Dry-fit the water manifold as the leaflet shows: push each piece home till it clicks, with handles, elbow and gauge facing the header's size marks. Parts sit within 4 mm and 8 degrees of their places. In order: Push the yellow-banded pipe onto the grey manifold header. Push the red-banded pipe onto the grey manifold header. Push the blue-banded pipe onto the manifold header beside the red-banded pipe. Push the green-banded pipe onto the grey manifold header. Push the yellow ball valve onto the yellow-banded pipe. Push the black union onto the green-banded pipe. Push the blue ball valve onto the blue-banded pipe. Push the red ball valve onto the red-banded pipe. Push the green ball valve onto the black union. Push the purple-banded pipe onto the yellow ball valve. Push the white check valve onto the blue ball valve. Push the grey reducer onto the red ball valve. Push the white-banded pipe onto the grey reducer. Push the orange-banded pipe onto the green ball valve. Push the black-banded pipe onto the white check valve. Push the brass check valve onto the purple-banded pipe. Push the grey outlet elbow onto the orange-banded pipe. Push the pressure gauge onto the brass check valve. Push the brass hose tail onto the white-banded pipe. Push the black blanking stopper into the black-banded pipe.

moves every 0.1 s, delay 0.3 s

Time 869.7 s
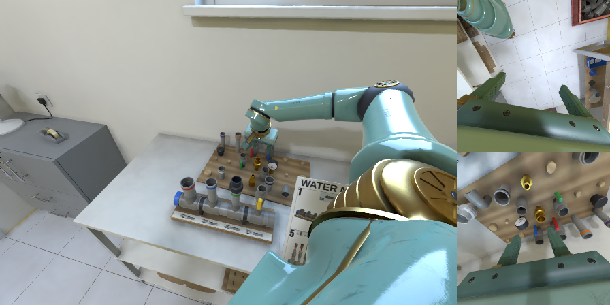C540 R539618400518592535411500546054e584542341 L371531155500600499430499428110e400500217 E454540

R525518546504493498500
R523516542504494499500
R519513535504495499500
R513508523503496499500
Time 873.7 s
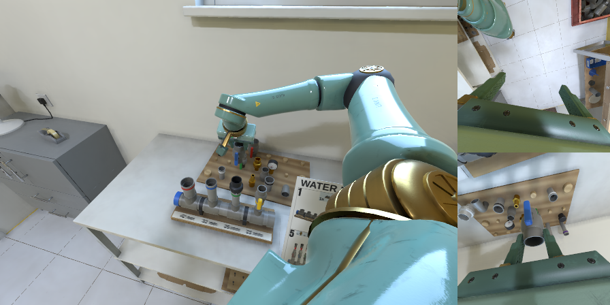C540 R508596374513588545404500528038e572534346 L371531155500600499430499428110e400500217 E454540

R467480460
R468484462
R476493472
R488504485499499500500
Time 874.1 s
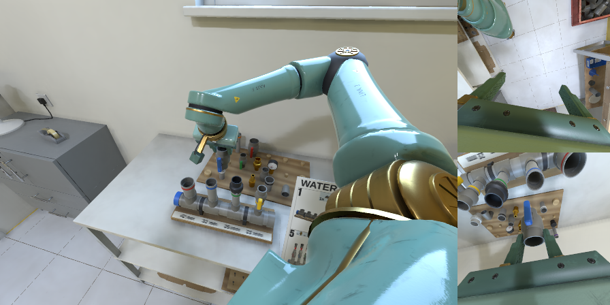C540 R494587357513588546404500526038e556527349 L371531155500600499430499428110e400500217 E454540

R497508496
R501506499
hold
hold
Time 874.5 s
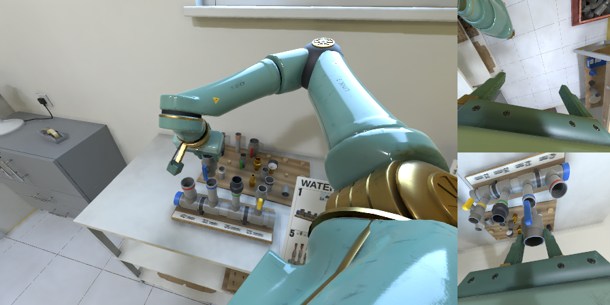C540 R488587350512588545403500526038e548525350 L371531155500600499430499428110e400500217 E454540

hold
R500508499
R500517499
R500519499
